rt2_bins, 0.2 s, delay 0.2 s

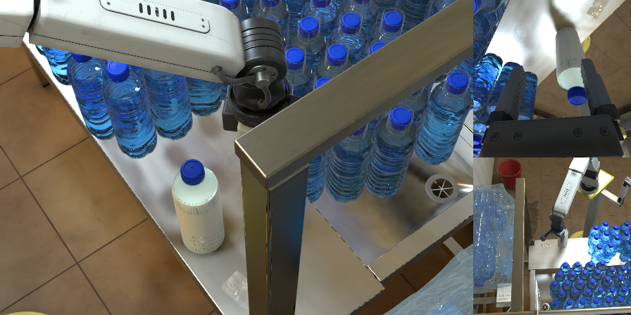R 577 133 234, 1 0 -100, 0 -100 0, 58. Camera 657 -350 1075, -11 48 -87, 99 17 -3

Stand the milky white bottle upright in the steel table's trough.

0 107 120 118 129 129 128 38
